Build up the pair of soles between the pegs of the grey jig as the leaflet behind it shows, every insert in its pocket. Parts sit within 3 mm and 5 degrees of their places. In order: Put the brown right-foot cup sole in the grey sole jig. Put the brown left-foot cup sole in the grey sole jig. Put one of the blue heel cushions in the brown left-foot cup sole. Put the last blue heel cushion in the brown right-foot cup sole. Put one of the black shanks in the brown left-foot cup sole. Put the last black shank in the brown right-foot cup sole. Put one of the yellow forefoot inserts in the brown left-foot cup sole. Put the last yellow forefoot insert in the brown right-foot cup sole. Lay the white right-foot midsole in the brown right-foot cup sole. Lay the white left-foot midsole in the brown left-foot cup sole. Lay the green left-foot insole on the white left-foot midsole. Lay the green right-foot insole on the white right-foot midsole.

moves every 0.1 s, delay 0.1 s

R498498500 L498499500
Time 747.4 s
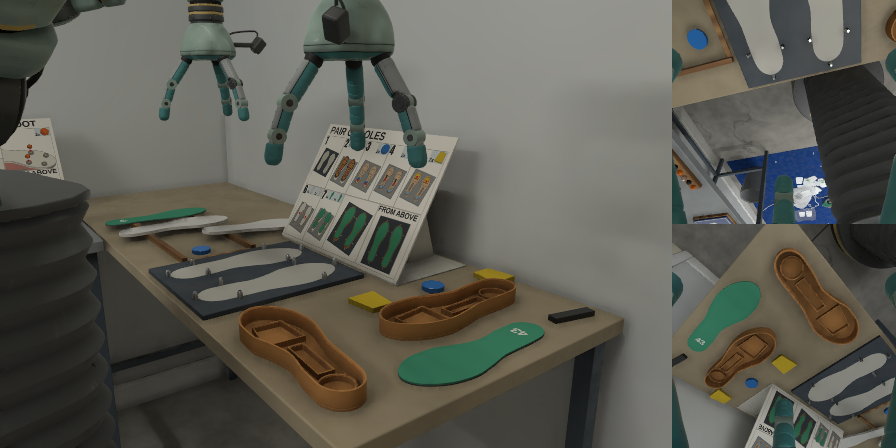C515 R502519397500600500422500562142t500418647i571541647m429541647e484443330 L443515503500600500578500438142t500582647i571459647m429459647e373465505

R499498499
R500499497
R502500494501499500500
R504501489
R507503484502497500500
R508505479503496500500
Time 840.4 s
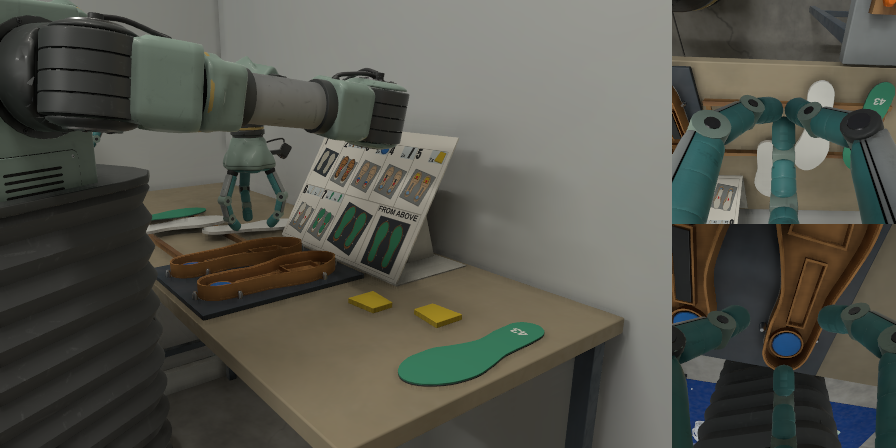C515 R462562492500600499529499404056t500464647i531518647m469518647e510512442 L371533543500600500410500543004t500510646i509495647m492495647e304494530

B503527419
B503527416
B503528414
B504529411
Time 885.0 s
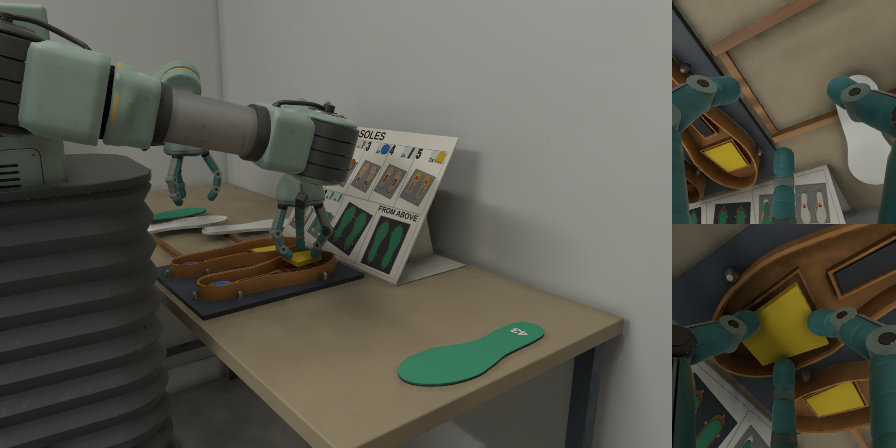C515 R481580503500600500409500541040t500472646i524514647m475514647e492522433 L418562547501600500436501577070t500543647i537479647m463479647e354515573

R499506497
hold
R499500499500500500500
hold
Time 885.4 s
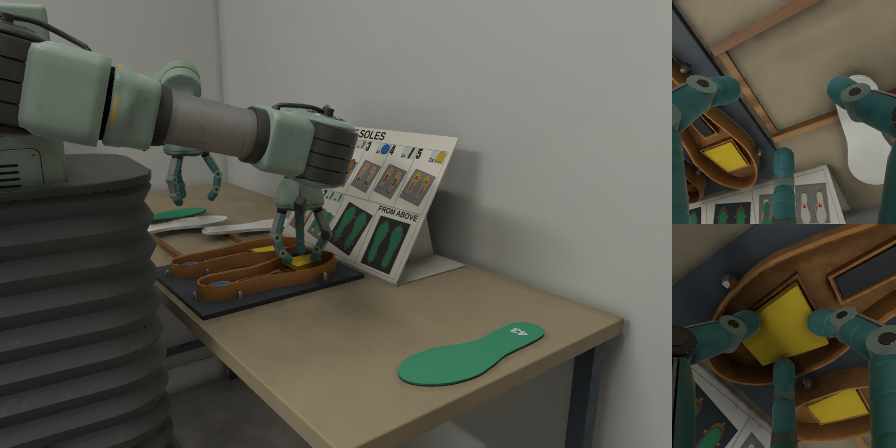C515 R481582503501600500410501543040t500472646i524514647m475514647e491523433 L418562547501600500436501577070t500543647i537479647m463479647e354515573

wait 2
R500500498
R499501499
R499503498
R499505499
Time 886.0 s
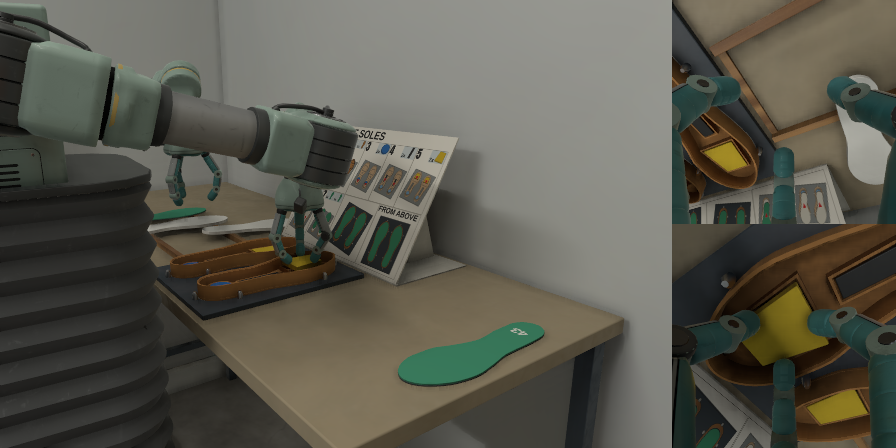C515 R481582503500600500409500542040t500472646i524514647m475514647e491524433 L418562547501600500436501577070t500543647i537479647m463479647e354515573

R500506498
R500506499
hold
hold
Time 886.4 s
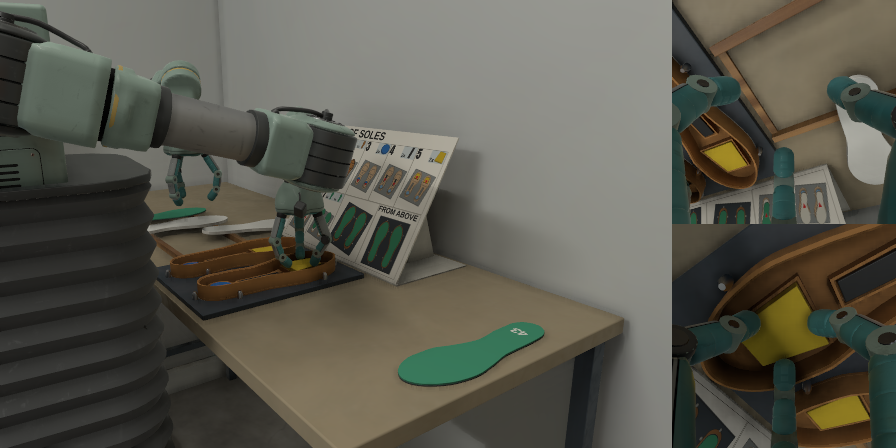C515 R481584503500600500409501542040t500472646i524514647m475515647e491525433 L418562547501600500436501577070t500543647i537479647m463479647e354515573

hold
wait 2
Rt500502499i497499498m504497498
Rt500499500i501501499m500499499
Rt500496500i503502500m497501500
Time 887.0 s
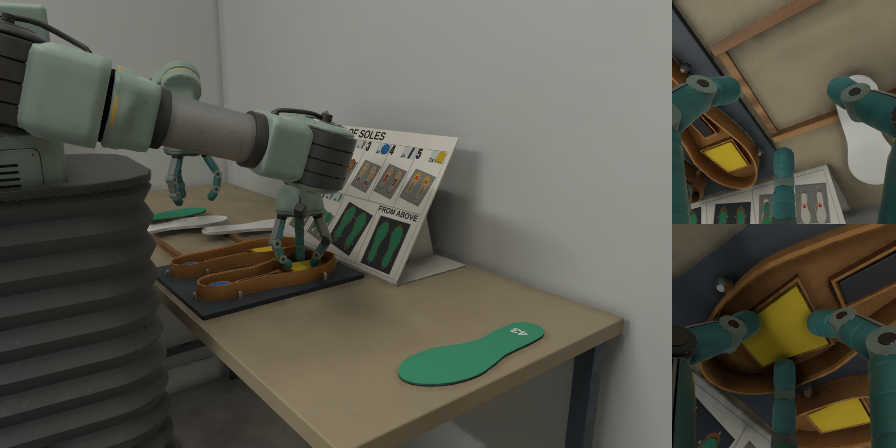C515 R481585503500600500409501542040t500472646i524514646m475515647e491525433 L418562547501600500436501577070t500543647i537479647m463479647e354515573

Ri504503501
hold
R499498498i501501500
R499495498
R499489498
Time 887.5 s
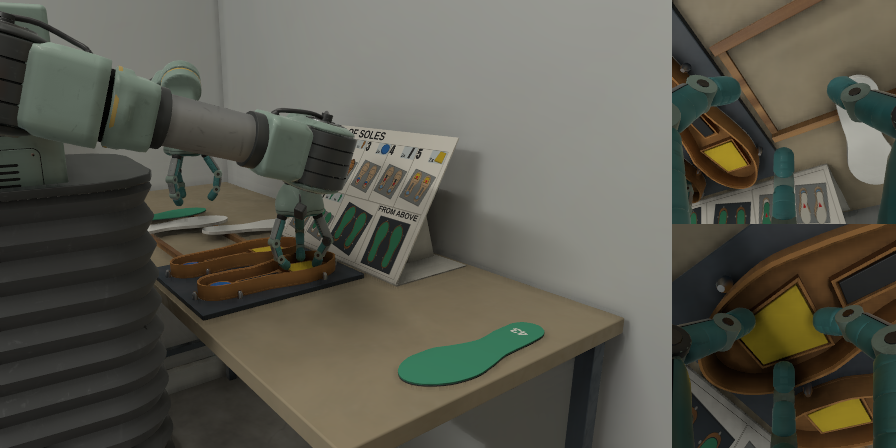C515 R481585503500600500409501543047t500468646i528516647m473516647e491525433 L418562547501600500436501577070t500543647i537479647m463479647e354515573

R500478499
R500470499
R500473499
hold
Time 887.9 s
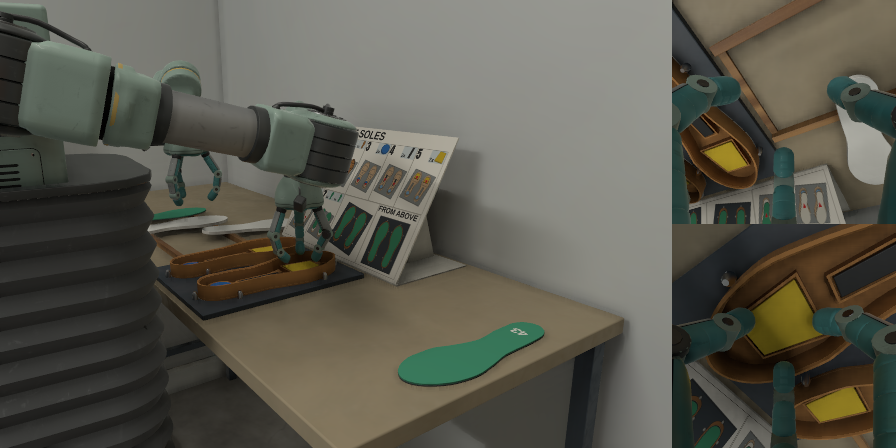C515 R481579503501600500409501543047t500468646i527516646m473516647e492520433 L418562547501600500436501577070t500543647i537479647m463479647e354515573

hold
hold
hold
hold
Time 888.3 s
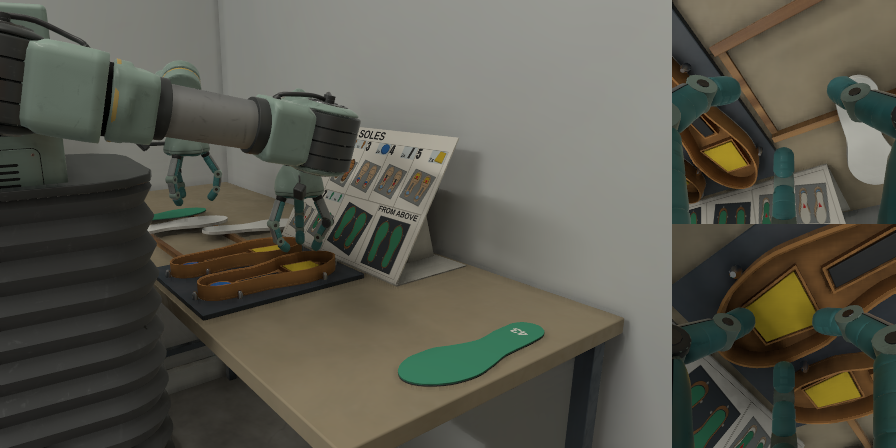C515 R481576503500600500409501543047t500468646i527516646m473516647e492519434 L418562547501600500436501577070t500543647i537479647m463479647e354515573

R502494485t500492500i508504500m492505500 L507502511500504500500
R506490470t500489500i510506500m490506500 L515507524499509501500
R511486453 L524511539498517502500
R514485442 L530514547498524503500
R515485436 L533516552498530504500
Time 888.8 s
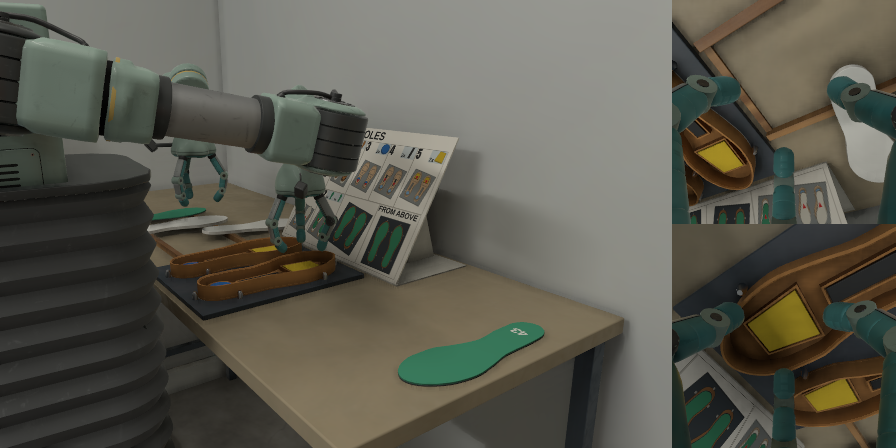C515 R483573495501600500409501542068t500458646i536521647m464521647e497518423 L423565555499600498444501583070t500543647i537479647m463479647e357514573

R515485433 L534517554497532503500
R515485432 L532518554497532503500
R514485432 L530518551497530502500
R515486432 L524520542498523502500
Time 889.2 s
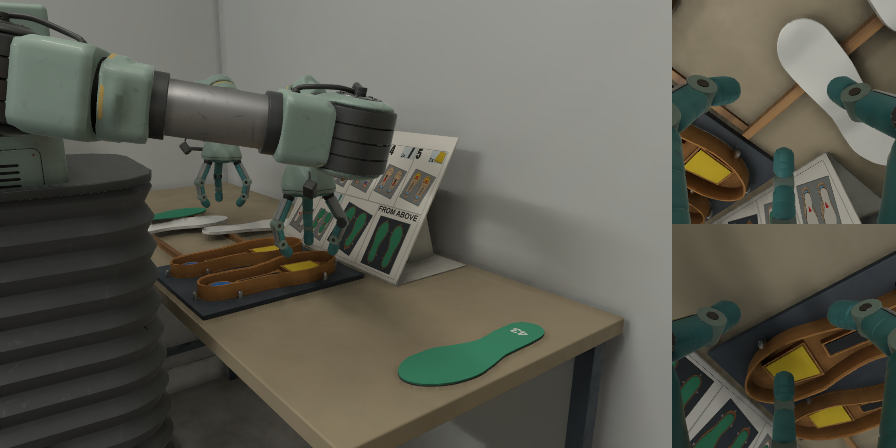C515 R488569474501600500409500543070t500457646i537522646m463521647e503515403 L433571571494600495474503597070t500543647i537479647m463479647e367514573

R515486432499500501500 L518520531499515501500
R515486433 L510516518
R514486435
R512487442
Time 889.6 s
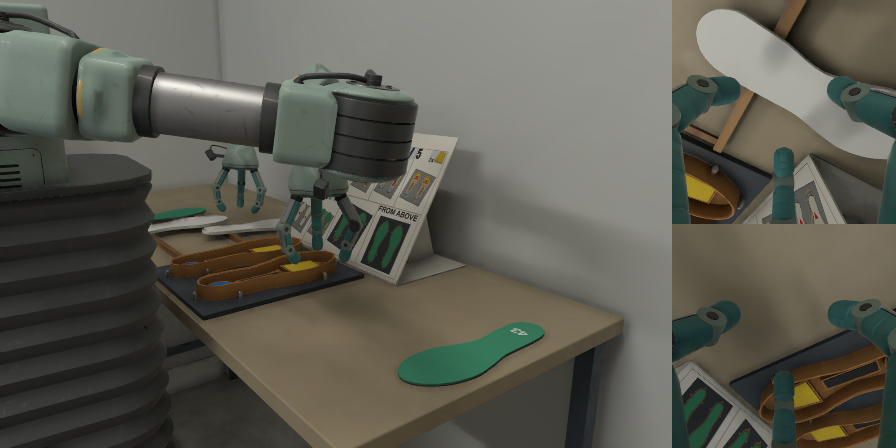C515 R492565454500600500410500543070t500457646i537522646m463521647e504512382 L439577581492599494491505599070t500543647i537479647m463479647e374515572

R510489451
R506493468
R503496482
hold
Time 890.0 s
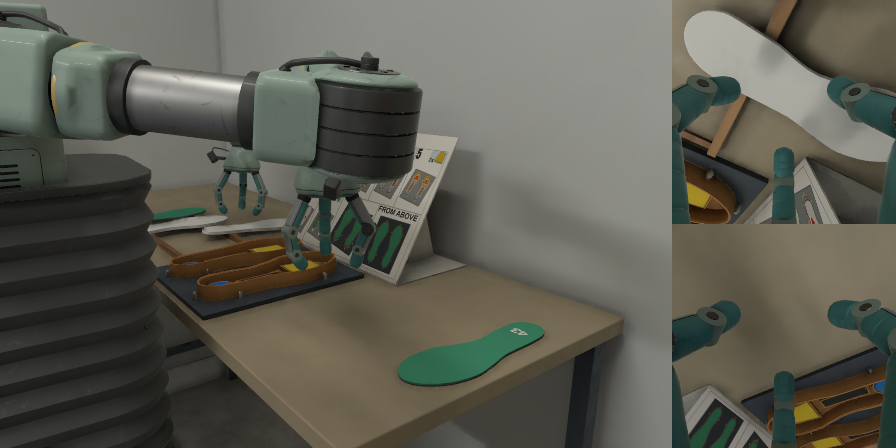C515 R495562439500600500409500543070t500457646i537522646m463521647e503510370 L439577582492600495491505599070t500543647i537479647m463479647e374515572

hold
hold
hold
hold
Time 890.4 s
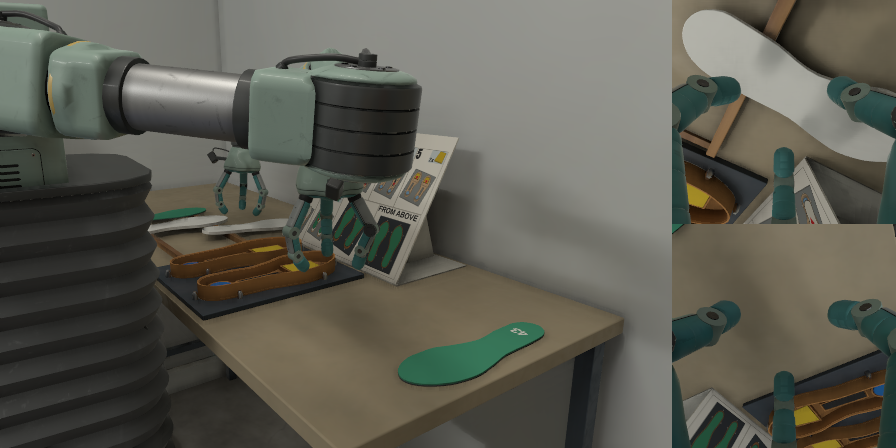C515 R496562439500600499409500543070t500457646i537522646m463521647e502510369 L439577582492600495491505599070t500543647i537479647m463479647e374515572

hold
L499504499
L499510499
L499516498499501500500
L499518498
L498518498
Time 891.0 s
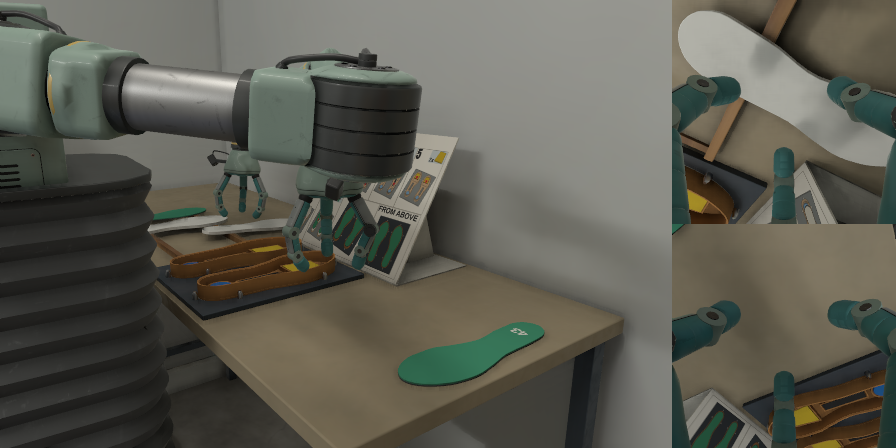C515 R496562439500600499409500543070t500457646i537522646m463521647e502510369 L439581582492600494491505599070t500543647i537479647m463479647e375517571

L498517498500500500500
L498512498
hold
L499501499
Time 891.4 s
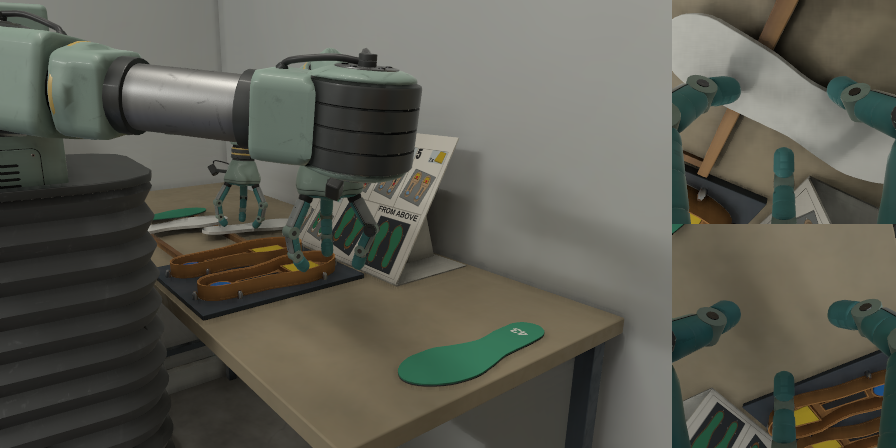C515 R496562439500600499409500542070t500457646i537522646m463521647e502510369 L439586581492599494491505599070t500543647i537479647m463479647e375519571

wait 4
L498499500
hold
hold
Lt500489500m506504501
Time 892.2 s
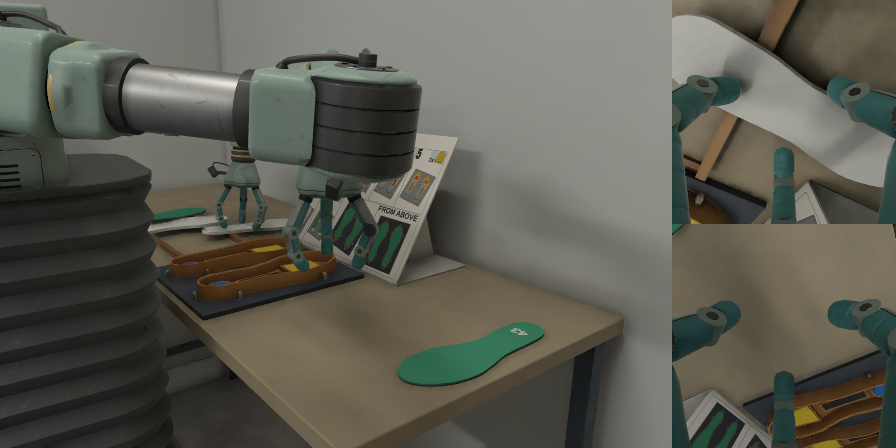C515 R496562439500600499409500543070t500457646i537522646m463521647e502510369 L439586581492599494491505599070t500543647i537478646m463479647e374520571

hold
Lt500490500m507504501
Lt500495500m507504500
Lt500494499m508504499
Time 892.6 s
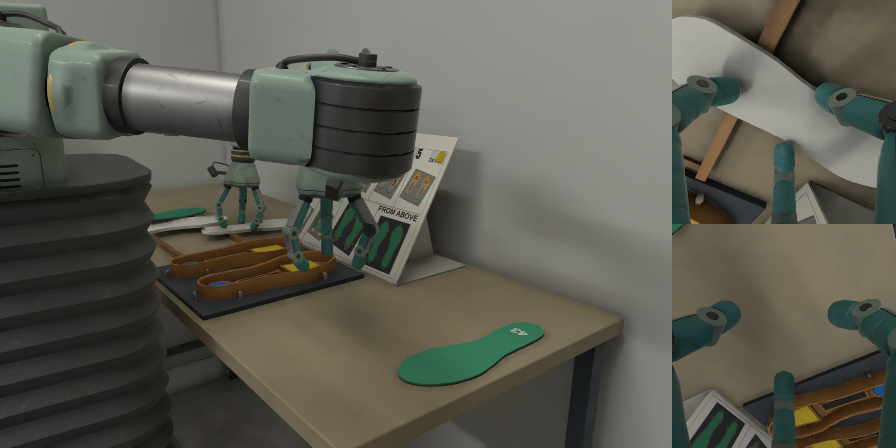C515 R496562439500600499409500542070t500457646i537522646m463521647e502510369 L439586581492599494491505599058t500532647i537478646m469482648e374520571

Lt500493499m508505499
Lt500492499
Lt500492498
hold
Lt500494497
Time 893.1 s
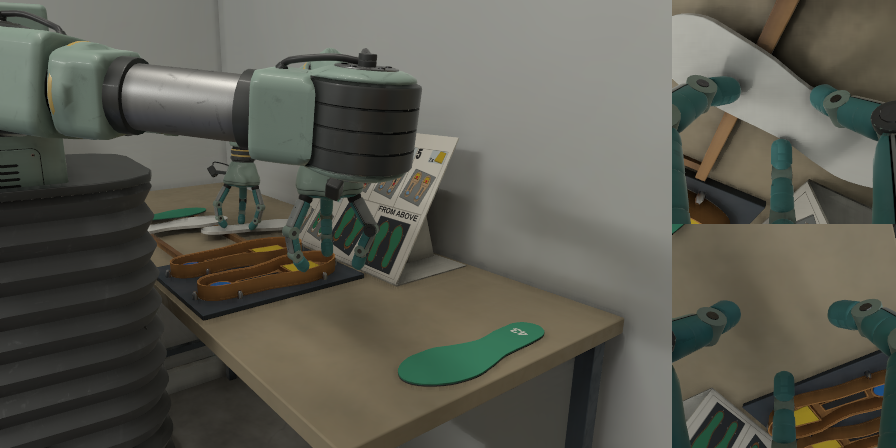C515 R496562439500600499409500542070t500457646i537522646m463521647e502510369 L439586582492600494491505599055t500530647i537479646m471481648e374519571

hold
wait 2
L499499499
L500498499
L500497499
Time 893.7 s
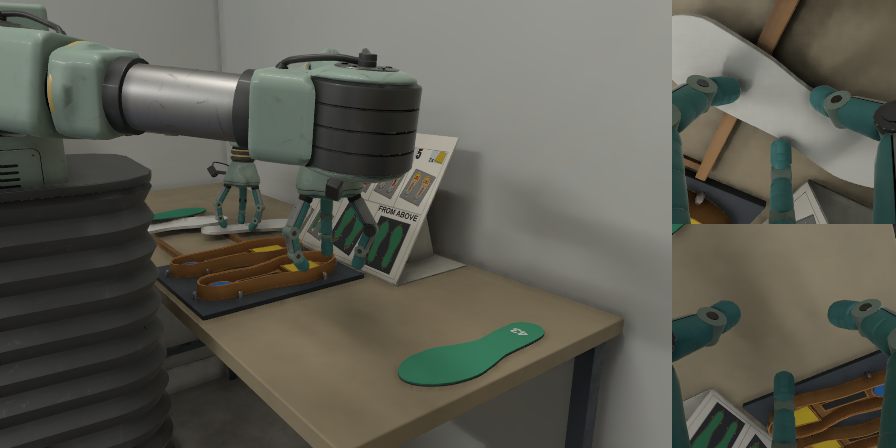C515 R496562439500600499409500542070t500457646i537522646m463521647e502510369 L439586582492599494491505599055t500529646i537479646m471480648e374519571

L500494499
L500487499
L501476500
L502458501
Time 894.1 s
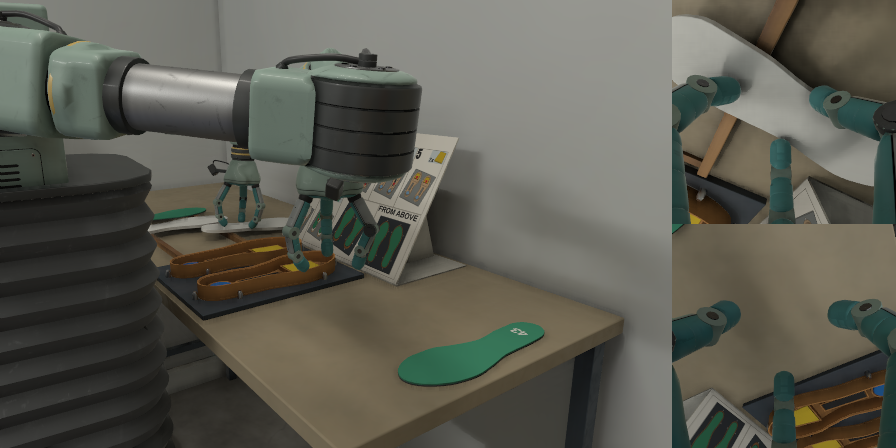C515 R496562439500600499409500542070t500457646i537522646m463521647e502510369 L439584582492599494491505599055t500529646i537479646m472480649e374518571

L504442502
L503430500
L502425495
L496429481500500499500
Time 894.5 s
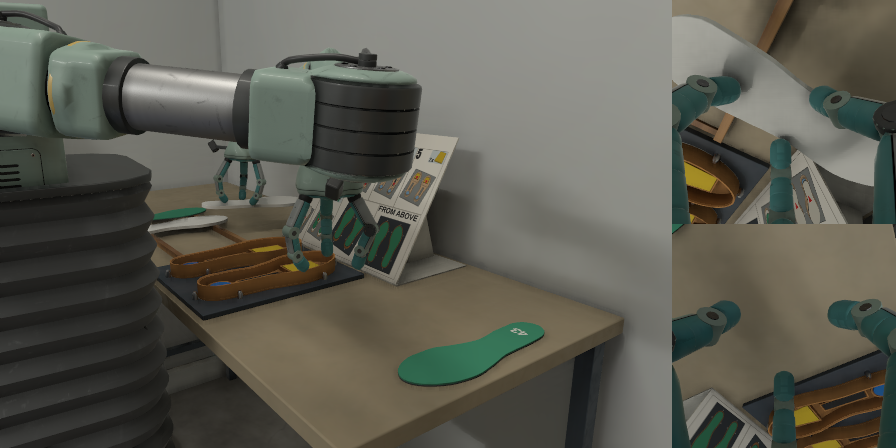C515 R496562439500600499409500542070t500457646i537522646m463521647e502510369 L440565582492600494491505599055t500529646i537479646m472480649e375508573

L489437466
L480454450501499499500
L473470439501499499500
L469485432
